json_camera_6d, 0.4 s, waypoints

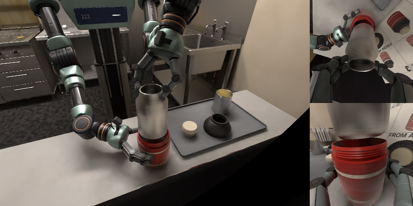R -10 135 505, 97 22 -10, -21 57 -80, 96, tips 0 -57 146, 12 56 147, -12 56 147. L -8 -33 388, -31 94 12, 80 33 -50, 53, tips 0 35 145, 12 -36 146, -12 -34 146. Base. Camera 462, -1 -82 -58
{"right": {"position": [-0.010, 0.135, 0.505], "rotation": [0.115, -0.793, -0.598, -0.212, 0.568, -0.795], "gripper": 0.096, "thumb": [0.000, -0.057, 0.146], "index": [0.012, 0.056, 0.147], "middle": [-0.012, 0.056, 0.147]}, "left": {"position": [-0.008, -0.033, 0.388], "rotation": [0.508, 0.061, 0.859, 0.803, 0.329, -0.497], "gripper": 0.053, "thumb": [0.000, 0.035, 0.145], "index": [0.012, -0.036, 0.146], "middle": [-0.012, -0.034, 0.146]}, "base": [0.000, 0.000, 0.000]}

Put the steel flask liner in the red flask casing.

{"right": {"position": [-0.010, 0.136, 0.506], "rotation": [0.116, -0.794, -0.597, -0.212, 0.567, -0.796], "gripper": 0.081, "thumb": [0.000, -0.021, 0.143], "index": [0.012, 0.027, 0.146], "middle": [-0.012, 0.027, 0.146]}, "left": {"position": [-0.004, 0.019, 0.421], "rotation": [0.504, 0.019, 0.864, 0.803, 0.360, -0.476], "gripper": 0.038, "thumb": [0.000, 0.003, 0.134], "index": [0.012, -0.008, 0.139], "middle": [-0.012, -0.009, 0.139]}, "base": [0.000, 0.000, 0.000]}
